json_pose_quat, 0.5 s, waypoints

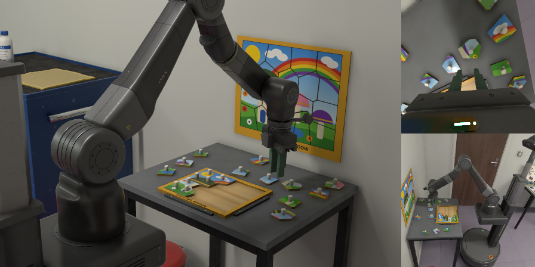R 621 -104 856, 0 0 -100, -40 -92 0, 27. Base. Camera -597 -908 1454, 70 63 -32, 67 -74 1
{"arm": {"position": [0.621, -0.104, 0.856], "rotation": [0.002, -0.979, 0.204, 0.001], "gripper": 0.027}, "base": [0.000, 0.000, 0.000]}

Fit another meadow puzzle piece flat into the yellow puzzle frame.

{"arm": {"position": [0.659, -0.132, 0.842], "rotation": [-0.001, -0.980, 0.197, -0.001]}}
